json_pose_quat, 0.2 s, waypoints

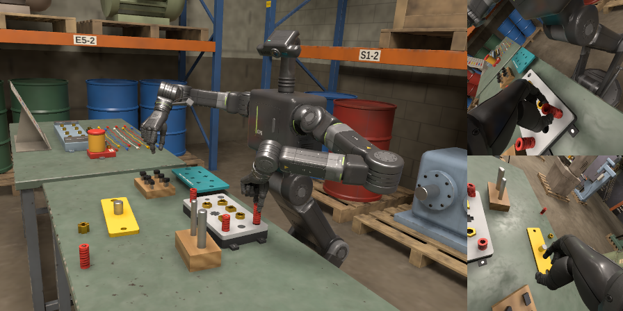R 460 -132 218, 0 -1 -100, 77 64 -1, 20, tips 15 22 124, 15 71 126, 7 43 74, -10 40 66, -21 39 60. L 254 241 107, 0 0 -100, 25 97 0, 9, tips 15 -29 124, 16 -63 125, 7 -45 63, -10 -43 56, -22 -42 51. Base. Camera 903 1186 589, -49 -83 -27, -87 49 5
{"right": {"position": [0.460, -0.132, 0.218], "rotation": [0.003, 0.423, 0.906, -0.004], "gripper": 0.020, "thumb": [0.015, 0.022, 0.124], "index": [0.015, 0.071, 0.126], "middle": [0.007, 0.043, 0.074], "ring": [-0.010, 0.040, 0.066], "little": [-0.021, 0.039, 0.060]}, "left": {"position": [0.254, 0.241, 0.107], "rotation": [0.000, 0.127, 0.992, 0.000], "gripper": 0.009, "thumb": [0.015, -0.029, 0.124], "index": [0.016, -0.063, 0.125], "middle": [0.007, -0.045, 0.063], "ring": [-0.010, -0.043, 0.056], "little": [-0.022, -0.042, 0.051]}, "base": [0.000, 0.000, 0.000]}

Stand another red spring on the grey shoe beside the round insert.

{"right": {"position": [0.461, -0.131, 0.217], "rotation": [0.001, 0.420, 0.907, -0.003], "middle": [0.007, 0.043, 0.073], "little": [-0.022, 0.039, 0.059]}, "left": {"position": [0.254, 0.241, 0.095], "rotation": [0.000, 0.122, 0.992, 0.000], "gripper": 0.000, "thumb": [0.016, -0.044, 0.120], "index": [0.017, -0.049, 0.121], "ring": [-0.010, -0.044, 0.056], "little": [-0.021, -0.041, 0.053]}, "base": [0.000, 0.001, 0.000]}
